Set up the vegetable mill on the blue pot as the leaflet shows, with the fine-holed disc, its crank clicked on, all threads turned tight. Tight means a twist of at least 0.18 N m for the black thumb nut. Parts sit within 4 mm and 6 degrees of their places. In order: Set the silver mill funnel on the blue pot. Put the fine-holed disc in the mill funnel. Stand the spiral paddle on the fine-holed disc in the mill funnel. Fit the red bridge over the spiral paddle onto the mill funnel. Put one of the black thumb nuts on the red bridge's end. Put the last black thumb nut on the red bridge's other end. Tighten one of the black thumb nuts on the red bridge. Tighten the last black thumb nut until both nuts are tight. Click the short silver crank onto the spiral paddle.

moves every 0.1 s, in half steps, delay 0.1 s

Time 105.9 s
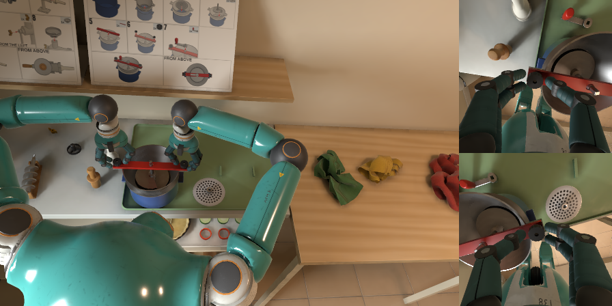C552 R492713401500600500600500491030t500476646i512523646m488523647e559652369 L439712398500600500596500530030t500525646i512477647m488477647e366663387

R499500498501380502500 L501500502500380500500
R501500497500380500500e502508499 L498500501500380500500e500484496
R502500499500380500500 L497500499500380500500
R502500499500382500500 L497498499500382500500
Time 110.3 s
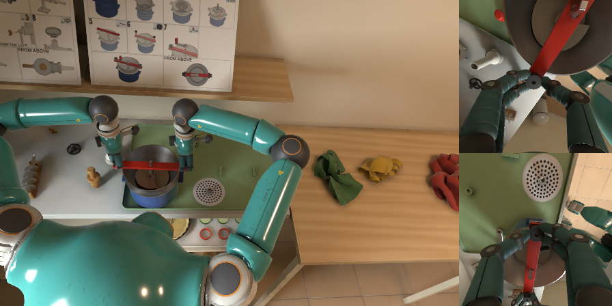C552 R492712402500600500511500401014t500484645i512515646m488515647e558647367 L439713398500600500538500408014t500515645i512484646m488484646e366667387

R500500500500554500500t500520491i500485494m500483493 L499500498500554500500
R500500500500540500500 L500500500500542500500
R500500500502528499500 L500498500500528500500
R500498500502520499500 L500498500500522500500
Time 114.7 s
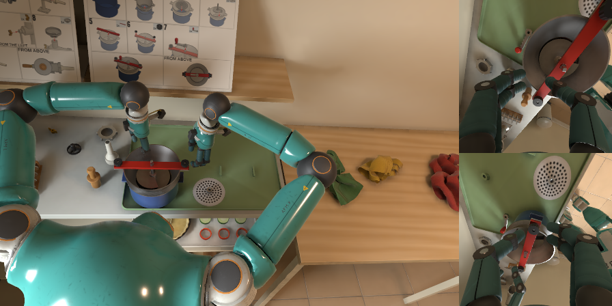C552 R500701402477597505544515412035t500474645i512526646m488526647e574650358 L459702410495599513553514416031t500525646i512476647m488476647e386657395

R526500497530418517500e545526463 L566522552518464499500
R527500499532420516500 L559528552517466497500
R527502499537422516500 L552540551516466496500
R525502500538422515500 L541552548513466495500
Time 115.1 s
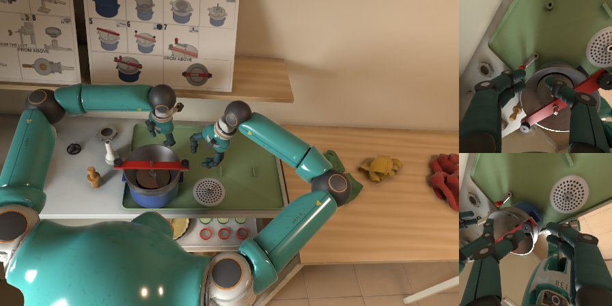C552 R506701402461592508582538458035t500474645i512526646m488526647e584656350 L473707422491597522573522435031t500525646i512476647m488476647e403658398

R524502498543426515500 L525564543513464495500
R524502498545428514500 L512578541510464494500
R526502497549428514500 L498592538507464492500
R527502499551430513500 L488594536504464491500
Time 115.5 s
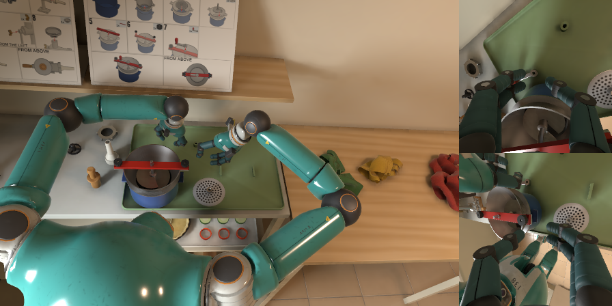C552 R511701401447584511584550520035t500474645i512526646m488526647e592664342 L478722431488596527588523459031t500525646i512476647m488476647e411665399

R527504499554432513500e526528460 L481586531499464489500
R527504499556434514500 L478574526493466488500
R527502499558440513500 L474554515486470487500
R529502498558444513500 L474534503483472487500
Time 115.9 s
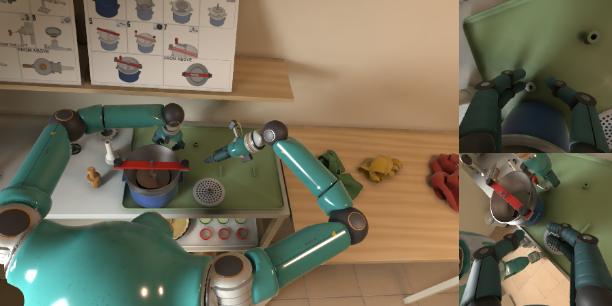C552 R517702401434574513556537574035t500474645i512526646m488526647e598671334 L474740438489597521597514483031t500525646i512476647m488476647e411677399

R529502498557450516500 L477518488480476486500
R527504499552460514500 L482508476478480485500
R522504499537472513500 L488502475482486489500
R518502499525484511500 L493502479487492494500
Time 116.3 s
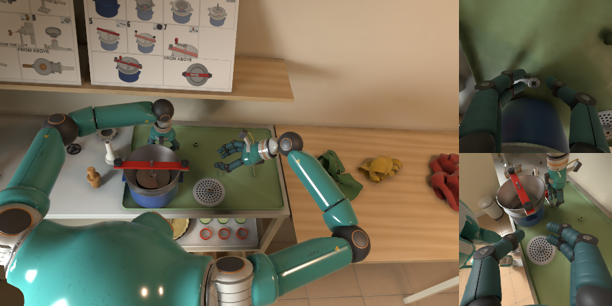C552 R522702400422560516525506597035t500474645i512526646m488526647e601679326 L469743434497600505600503499031t500525646i512476647m488476647e405681399

R509502500513492506500 L499500489493498495500
L500500496
hold
hold
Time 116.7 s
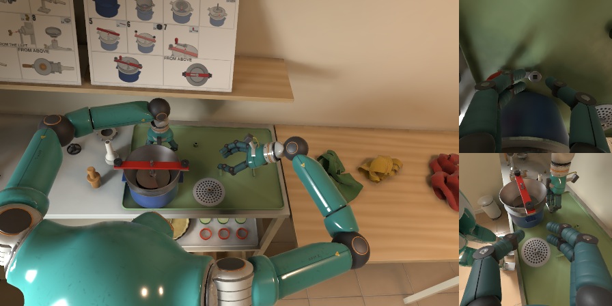C552 R524702400419556516519499598035t500474645i512526646m488526647e602682323 L469744432500600500600500501031t500525646i512476647m488476647e402682398

hold
L500500500493500499500
L503504501488500500500
L504512500488502500500
L503520498490502499500t500496500i500505500m500505500
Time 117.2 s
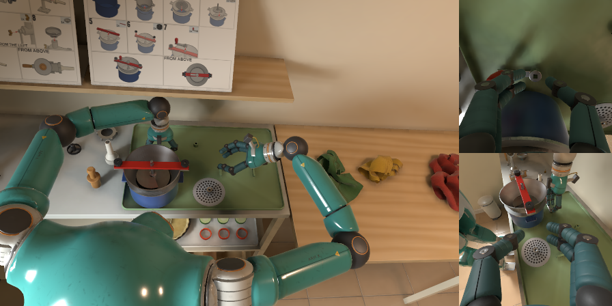C552 R524702400419556516519500598035t500474645i512526646m488526647e602682323 L469744432500600496600500501031t500525646i512476647m488476647e404683398

L501524497t500495500
L501524497498500501500t500495500i500505500m500505500
L499514498t500495500i500505500m500506500
L500510500t500495500i500505500m500505500
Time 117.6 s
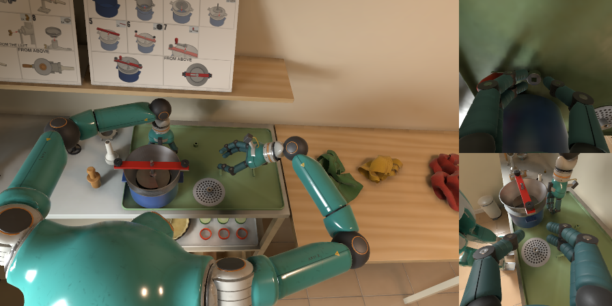C552 R524702400419556516519499598035t500474645i512526646m488526647e601682323 L469748431500600491600500500022t500520646i512481646m488481647e406685398

Lt500495500m500506500
Lt500500499m500506500
Lt500500499m500501499
hold
